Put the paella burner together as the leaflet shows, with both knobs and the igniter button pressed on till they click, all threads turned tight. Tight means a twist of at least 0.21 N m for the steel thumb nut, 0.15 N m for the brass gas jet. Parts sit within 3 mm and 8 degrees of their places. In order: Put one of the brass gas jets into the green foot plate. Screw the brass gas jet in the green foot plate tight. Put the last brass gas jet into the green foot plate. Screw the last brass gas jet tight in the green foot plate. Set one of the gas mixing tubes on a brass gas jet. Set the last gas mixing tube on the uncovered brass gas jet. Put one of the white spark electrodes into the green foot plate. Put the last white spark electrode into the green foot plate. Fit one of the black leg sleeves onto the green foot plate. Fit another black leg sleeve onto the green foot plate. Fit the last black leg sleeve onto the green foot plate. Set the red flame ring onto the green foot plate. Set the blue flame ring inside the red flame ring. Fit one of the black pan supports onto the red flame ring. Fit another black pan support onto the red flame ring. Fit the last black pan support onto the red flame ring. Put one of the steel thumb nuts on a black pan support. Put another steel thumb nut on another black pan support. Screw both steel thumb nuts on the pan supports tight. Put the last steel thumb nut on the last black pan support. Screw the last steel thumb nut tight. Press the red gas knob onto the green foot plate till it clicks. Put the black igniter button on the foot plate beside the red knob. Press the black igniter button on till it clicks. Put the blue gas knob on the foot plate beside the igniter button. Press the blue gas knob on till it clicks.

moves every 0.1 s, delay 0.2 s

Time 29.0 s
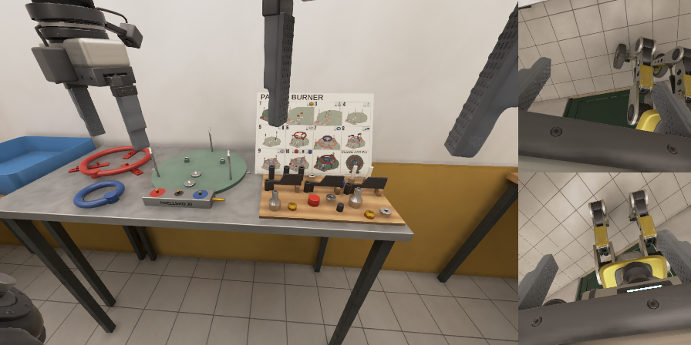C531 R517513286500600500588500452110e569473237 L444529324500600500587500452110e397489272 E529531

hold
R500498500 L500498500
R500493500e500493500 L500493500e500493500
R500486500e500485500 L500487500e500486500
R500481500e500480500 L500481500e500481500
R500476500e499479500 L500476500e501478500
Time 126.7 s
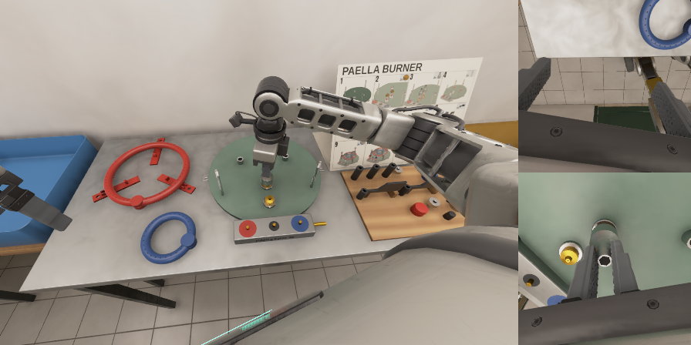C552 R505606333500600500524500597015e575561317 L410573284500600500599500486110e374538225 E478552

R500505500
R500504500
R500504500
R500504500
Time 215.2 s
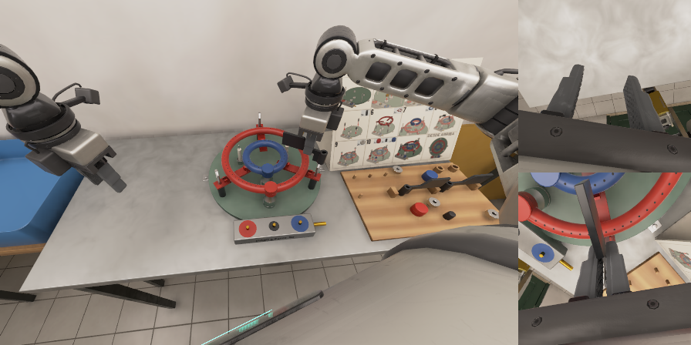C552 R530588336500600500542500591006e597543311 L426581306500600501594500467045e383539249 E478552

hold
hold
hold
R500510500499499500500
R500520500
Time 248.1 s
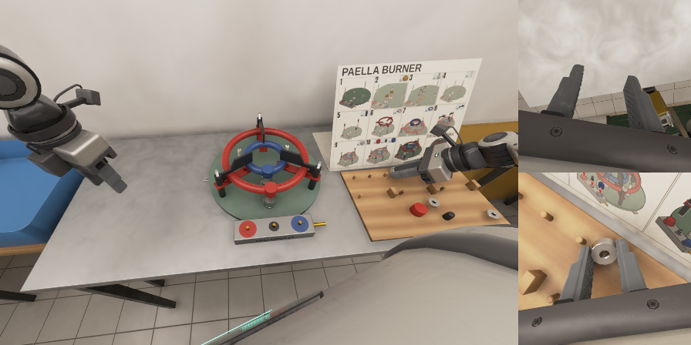C552 R604620345453581536561500579025e623527271 L426582306500600501594500467045e383539249 E478552

R500500500500500500493
R500500500500500500504
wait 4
R500492500
R499483500
R494477499499499499500
R486475498498498498500
R471474495497496496500
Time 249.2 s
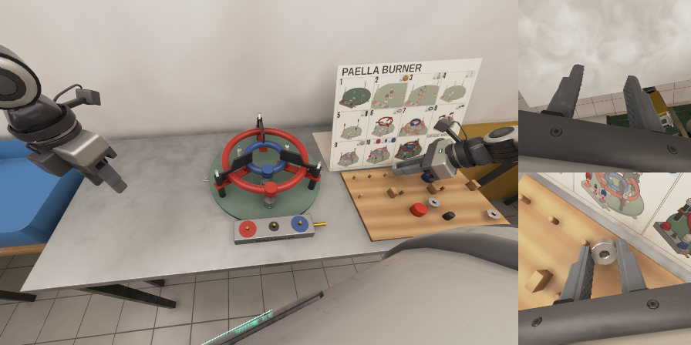C552 R603613345454581535561500580025e624525268 L426582306500600501594500467045e383539249 E478552

R457474493496494495500
R448476492495492494500
R444479491495491493500
R443479491495491492500
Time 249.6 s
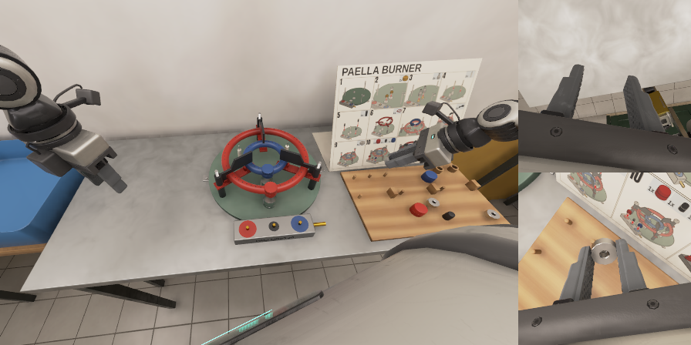C552 R586602342458587526553500585025e623519266 L426582306500600501594500467045e383539249 E478552

R443479491496492492500
R443479492496492492500
R444479492496492492500
R446480492496492492500
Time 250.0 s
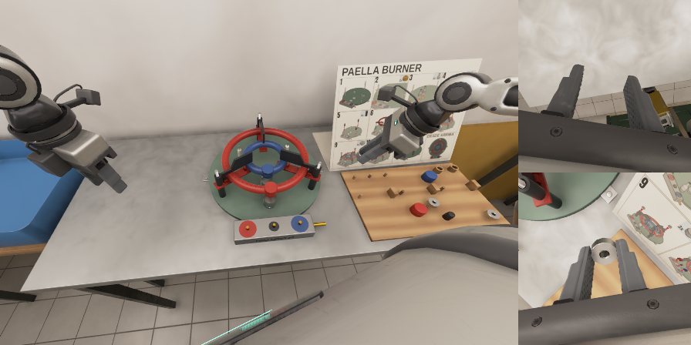C552 R558592337468594514540500592025e622521275 L426582306500600501594500467045e383539249 E478552

R446482492497492492500
R445487492497492492500
R443493492497492491500
R441498491497491491500
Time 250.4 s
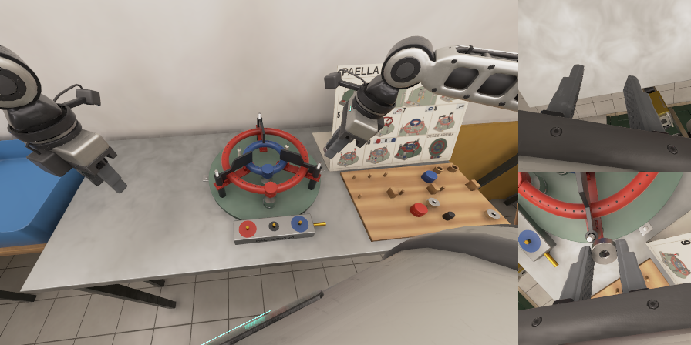C552 R534585334479598506529500596025e612536295 L426582306500600501594500467045e383539249 E478552

R440501491497491491500e435523552
R440502491498491490500
R440502491499490490500
R439502490499490491500e428490529
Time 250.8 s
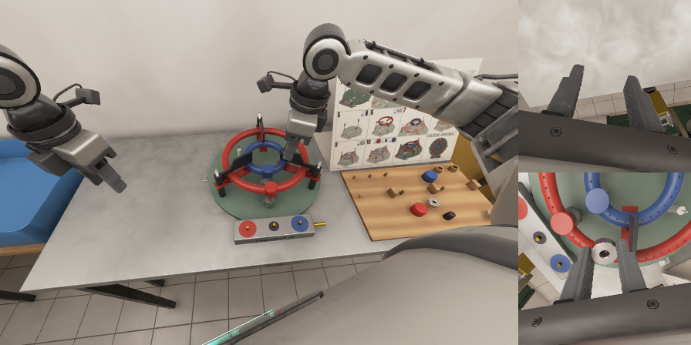C552 R507585330493600501515500599025e584547318 L426581306500600501594500467045e383539249 E478552

R440502491499491491500e429477522
R441502492499491491500e429476513
R445504492500491492500e432482504
R458506494500493494500e448490498
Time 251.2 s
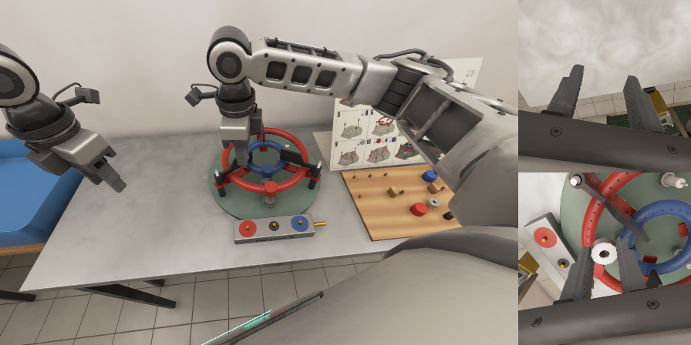C552 R481586327509600499502501600025e552541328 L426581306500600501594500467045e383539249 E478552

R472507496500496496500
R486505498500498499500
R496502499
hold
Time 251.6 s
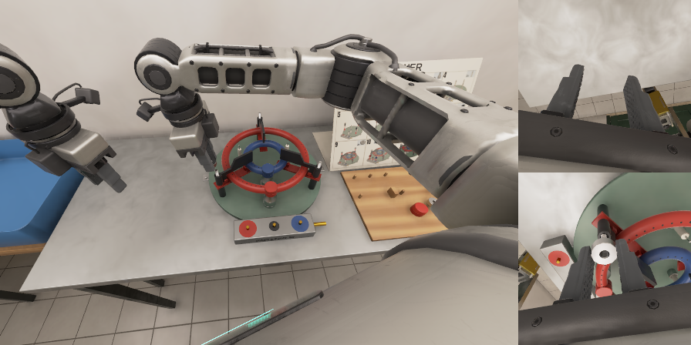C552 R471588325514599500496500600025e535538327 L426581306500600501594500467045e383539249 E478552

hold
hold
R502501500
R503502500
R504503500
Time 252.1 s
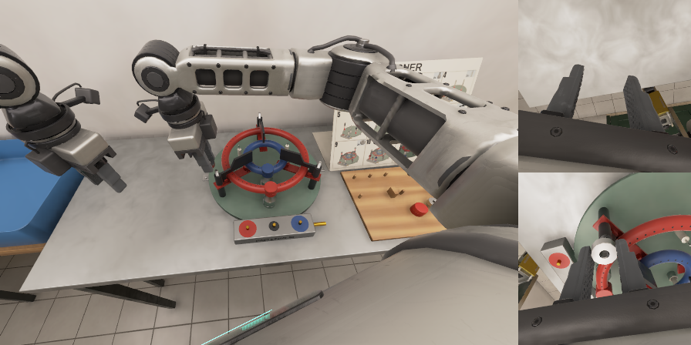C552 R471588325513599500496500600025e536538327 L426581306500600501594500467045e383539249 E478552

R504503500
R504502500
R504502500
R504502500
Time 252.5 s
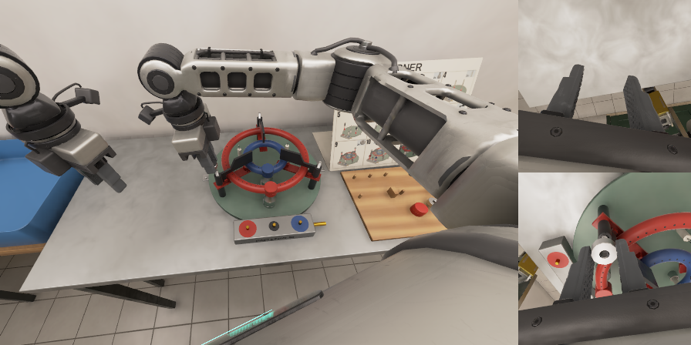C552 R473589325513599500496500600025e538539327 L426581306500600501594500467045e383539249 E478552

R503503500
R502504500
R501505500
R500505500
